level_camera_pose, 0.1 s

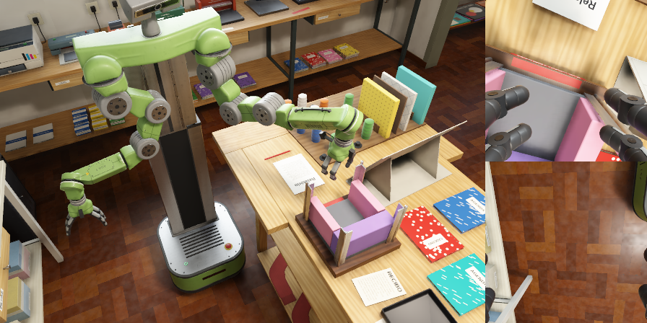R -738 1264 927, -11 99 -8, 91 14 40, 126, tips 18 -74 147, 18 74 147, -18 74 147, -18 -74 147. L 290 982 938, 1 99 12, 73 -9 68, 62, tips 18 39 146, 18 -39 146, -18 -38 146, -18 39 146. Base. Camera 2070, -4 70 71, 100 6 0
R316816482489599492591514540126t500500500i500500500m500500500r500500500 L573745484501599512573491568062t500500500i500500500m500500500r500500500 B500500500

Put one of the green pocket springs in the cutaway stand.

R316816482489599493591514540126 L576747498500599511567492573063t500499500
